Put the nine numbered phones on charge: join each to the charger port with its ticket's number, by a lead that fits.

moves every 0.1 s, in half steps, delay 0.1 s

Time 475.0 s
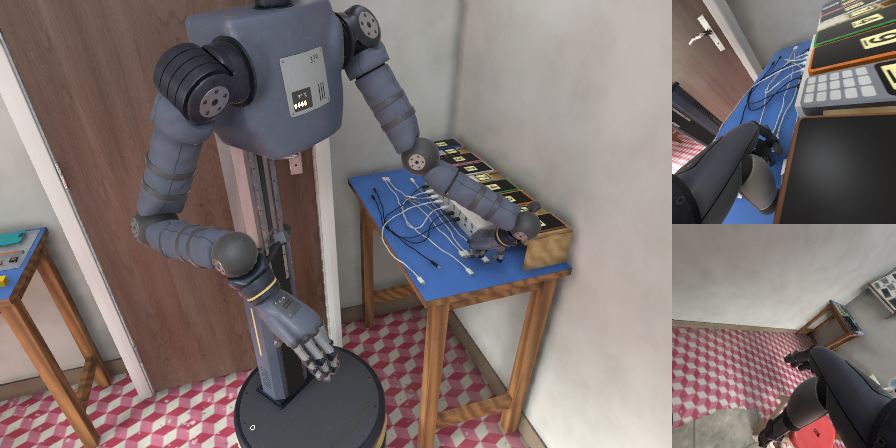C533 R476651387500600500587500451096t515488623i521606624m504606625r487607622l472604602e398620449 L598699513514597520573503432017t517476606i517431608m506457574r490460566l479461560e545617510

hold
hold
L495488505500504500500t501495500i501505500
L490476510500508502500
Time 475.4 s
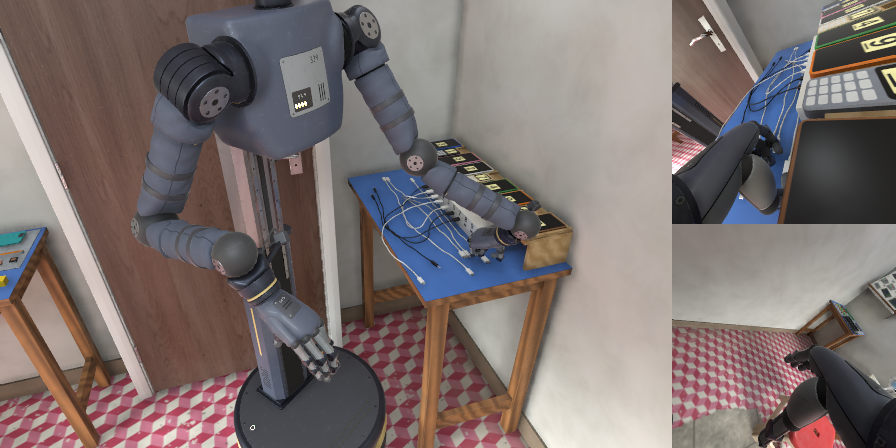C533 R477651387500600500587500451096t515488623i521606624m504606625r487607622l472604602e398620449 L598698513514597520573503432017t517475606i517431608m506457574r490460566l479461560e545617510

L486480509499520506500i501505500
L490490508500530508500
L490496508500536508500t500499500
L492498507500538508500t500501500
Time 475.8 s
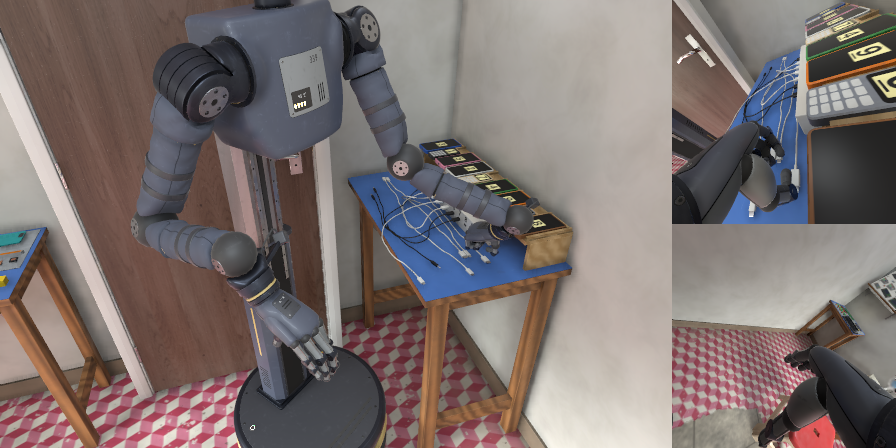C533 R476651387500600500587500451096t515488623i521606624m504606625r487607622l472604602e398620449 L596695514513598517561506421009t518471606i518436608m506457574r490460566l479461560e538621513

L492498507500538508500t500498499i500505498m500500499r500500499l500500499
L492496507500536508500t500499500i499500500m500499500r500500501l501500500
L492496508500536508500t500496499i500504499m500500499r500500499l500500499e476512536
L492498508500536508500t500500501i500498501m500500501r500500501l500500501e477512540
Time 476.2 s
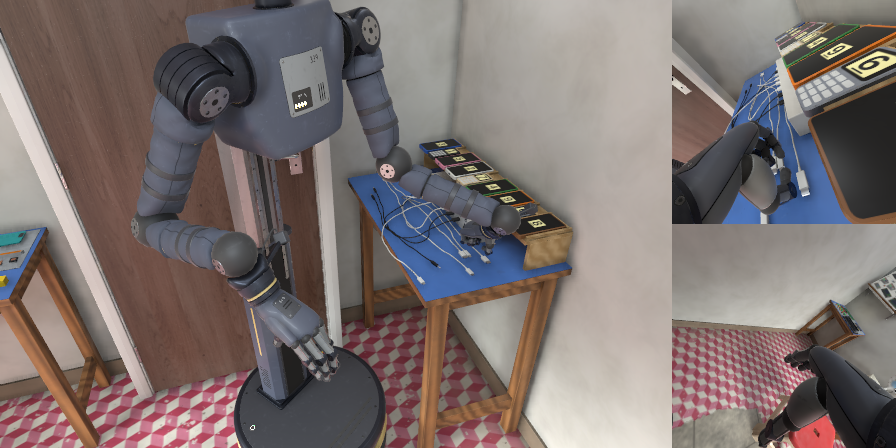C533 R476651387500600500587500451096t515488623i521606624m504606625r487607622l472604602e398620449 L594694516511598514536509407007t517469606i518438607m506456574r490460566l479461559e531625518

L492498508500538510500
L492498507498538510500
L492498507498536508500
L492498507500536508500
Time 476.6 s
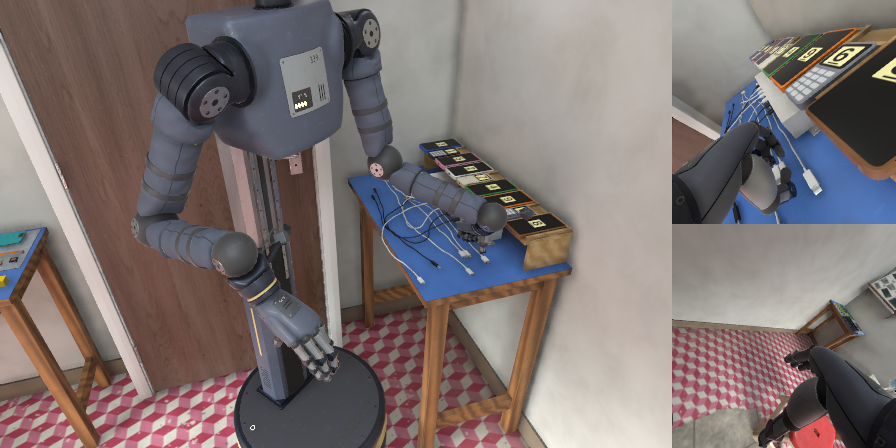C533 R477651387500600500587500451096t515488623i521606624m504606625r487607622l472604602e398620449 L592694517508599510509510401007t517469607i518437608m506457575r490460566l478461560e526627527

L492498507500536508500
L492498507500536508500
L492498507500538508500
L492498507499538506500
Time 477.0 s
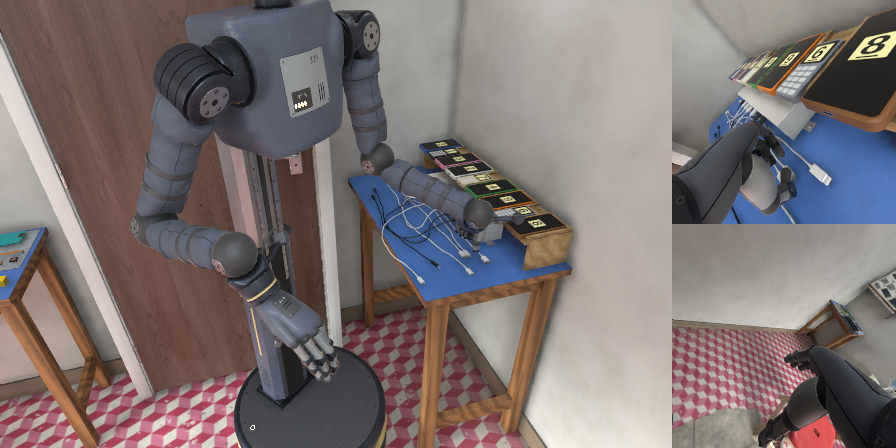C533 R477651387500600500587500451096t515488623i521606624m504606625r487607622l472604602e398620449 L590693519504600509478510403007t517469607i518437608m506457575r490460566l478461560e520628537

L492498508499536504500
L492498508500536502500
L492500507500538500500e487492557
L492500507500538500500
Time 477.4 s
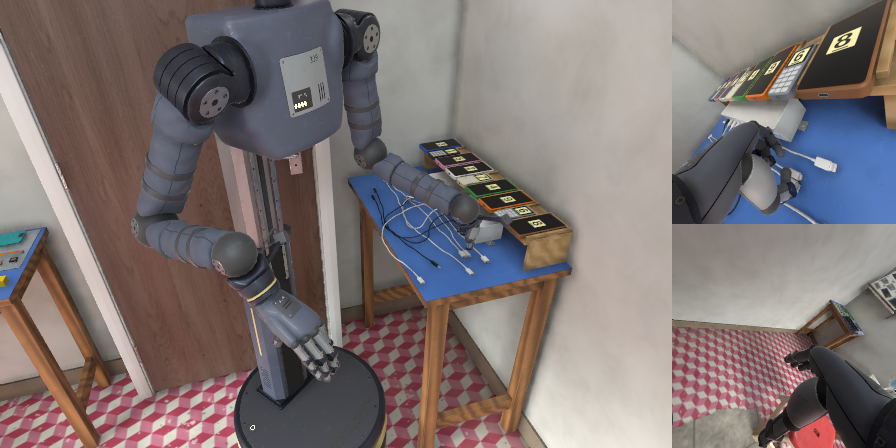C533 R476651387500600500587500451096t515488623i521606624m504606625r487607622l472604602e398620449 L589693520504600508455509411007t517469607i518437608m506457575r490460566l478461560e517627544

L492500507500538500500
L492498507498538502500
L492498507498538502500
L492498507500538500500
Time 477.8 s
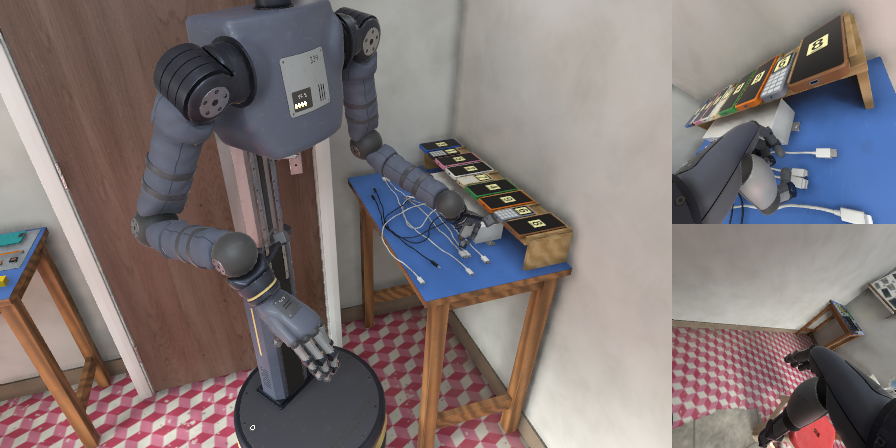C533 R477651387500600500587500451096t515488623i521606624m504606625r487607622l472604602e398620449 L587693521505600506432508427007t517469607i518437608m506457575r490460566l478461560e515625556

L492500507500538500500
L492500507500538500500
L492500507498538500500e506470555
L492500507498538500500e511468554
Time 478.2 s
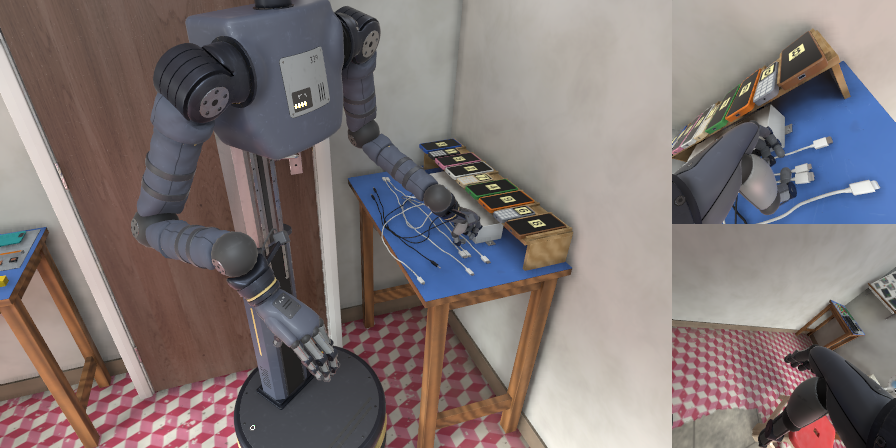C533 R477651387500600500587500451096t515488623i521606624m504606625r487607622l472604602e398620449 L586693522507600505414508449007t517469607i518437608m506457575r490460566l478461560e514621567

L492500508500538500500e512468550
L490502506500536502500e510470545
L488504510500530502500e508472539
L485508511500522500500e503478531
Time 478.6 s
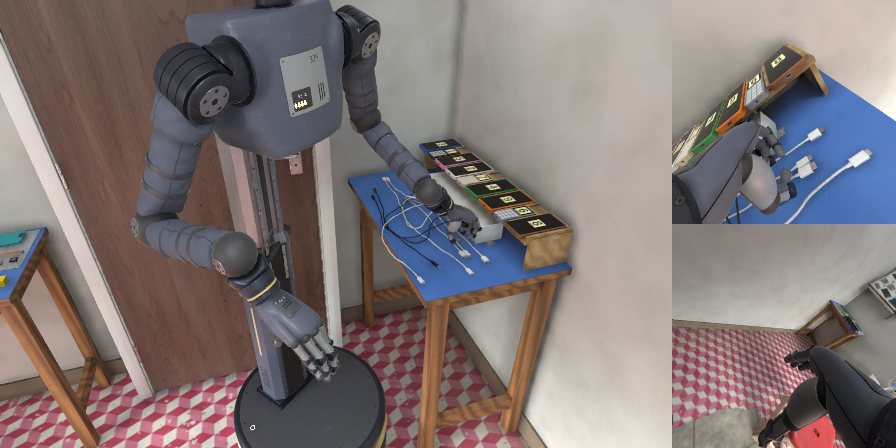C533 R477651387500600500587500451096t515488623i521606624m504606625r487607622l472604602e398619449 L583693524507600502403507476007t517469607i518437608m506457575r490460566l478461560e517613580

L488514508498512500500
L495518505
L498514502
L500508500
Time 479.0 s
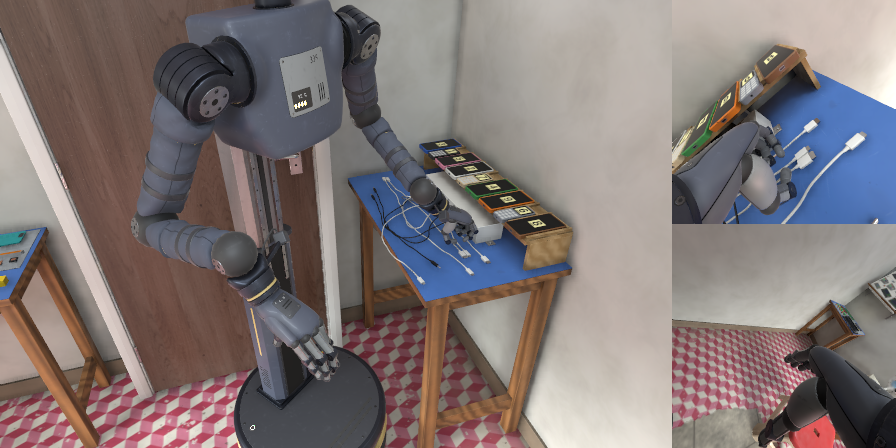C533 R476651387500600500587500451096t515488623i521606624m504606625r487607622l472604602e398620449 L582696525507600501402507481007t517469607i518437608m506457575r490460566l478461560e517611581

hold
hold
hold
L506504483t500502500i499498500
L510510465500498500500
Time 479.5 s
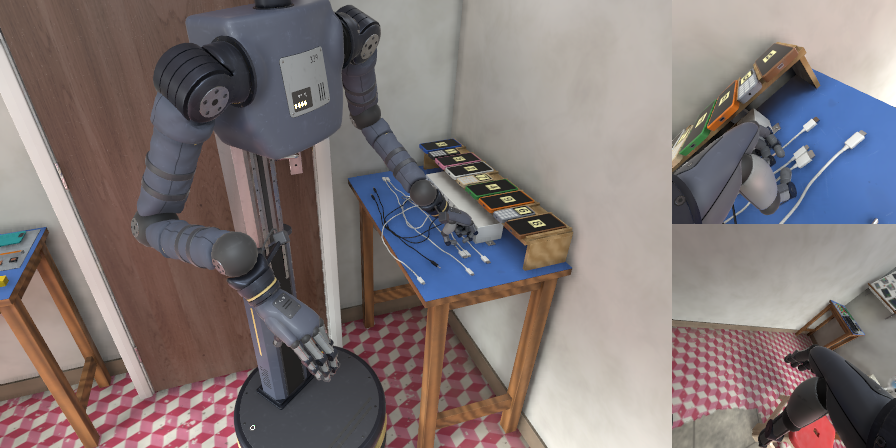C533 R477651387500600500587500451096t515488623i521606624m504606625r487607622l472604602e398620449 L582697525507600501402507481007t517469607i518437608m506457575r490460566l478461560e516612581

L514514454502496502500
L514516454
L511518461500498500500
L508520475500498500500
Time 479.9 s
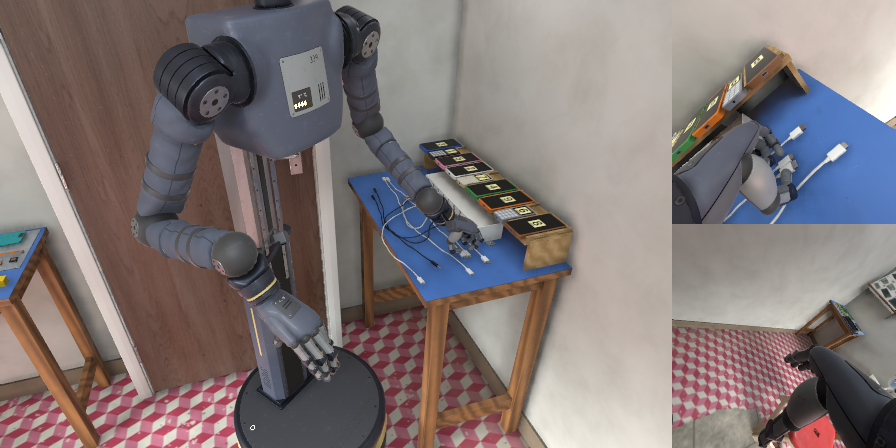C533 R477651387500600500587500451096t515488623i521606624m504606625r487607622l472604602e398620449 L585700516506600502402506479010t517471607i517435608m506457575r490460566l478461560e518618571

L503520486
L501516496
L499510506
L497504514
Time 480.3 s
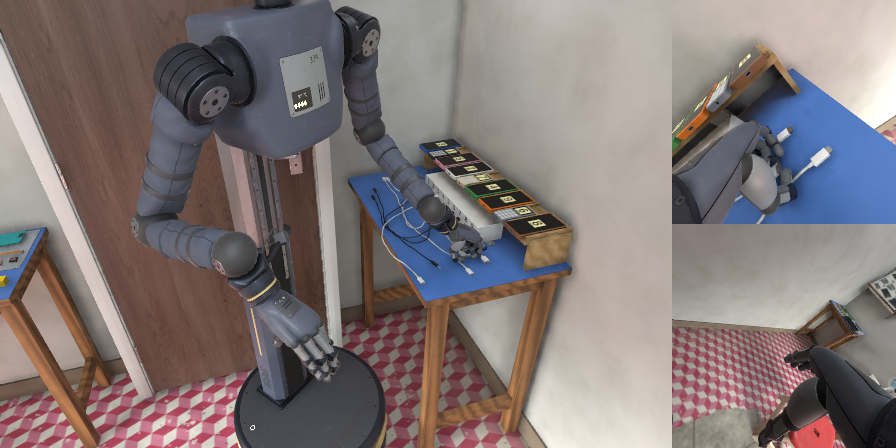C533 R476651387500600500587500451096t515488623i521606624m504606625r487607622l472604602e398620449 L585704513506600502403506478010t517471607i517435608m506457575r490460566l478461560e518620568

L495502521
L495502523
L493502523
L493502521
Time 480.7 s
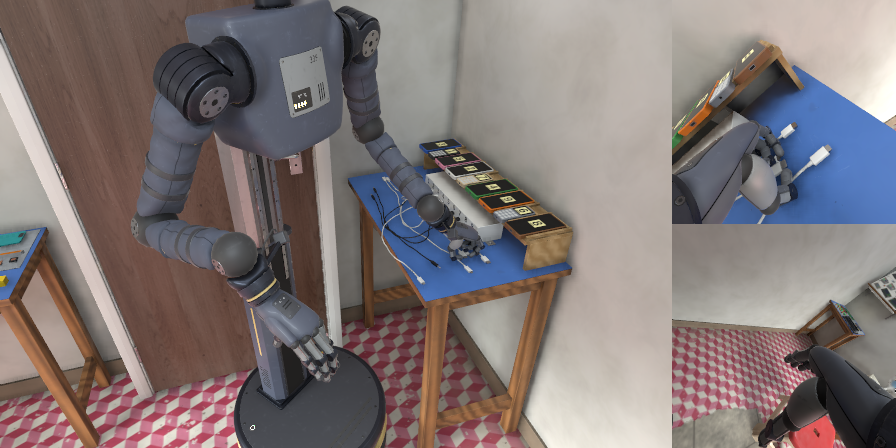C533 R476651387500600500587500451096t515488623i521606624m504606625r487607622l472604602e398620449 L585704517506600502403506478010t518471606i517435608m506457575r490460566l478461560e518619570

L495502523
L495502523t499500500e502488519
L497504514
L499506504
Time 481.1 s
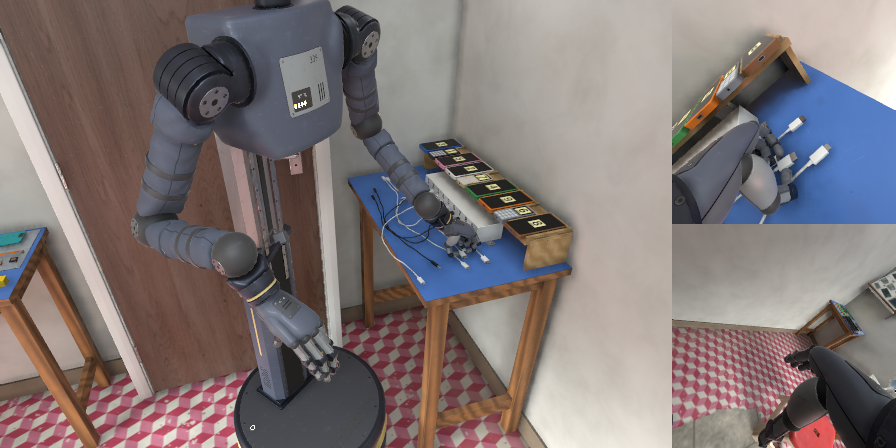C533 R476651387500600500587500451096t515488623i521606624m504606625r487607622l472604602e398619449 L583704521506600502403506478010t518470606i517435608m506457575r490460566l478461560e517617574

L500506500
hold
Lt499501501
hold
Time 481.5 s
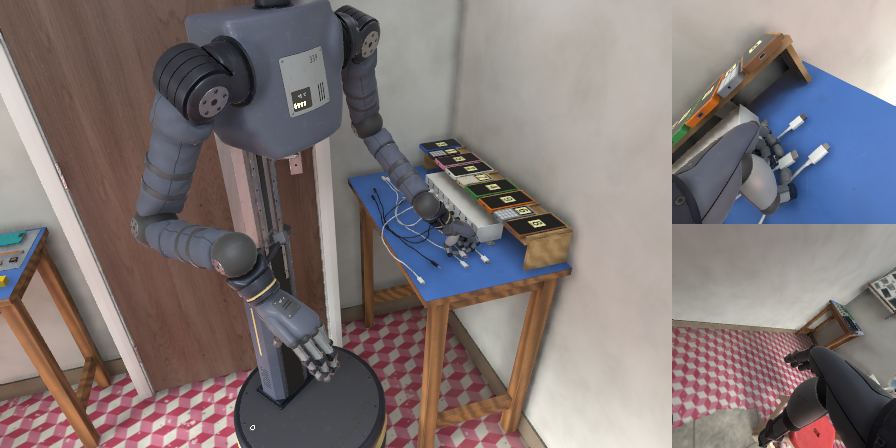C533 R476651387500600500587500451096t515488623i521606624m504606625r487607622l472604602e398619449 L583704522506600502403506478009t518470605i517435608m506457575r490460566l478461560e517616574

Lt499501502
Lt500496501i501505500
hold
Li500505500
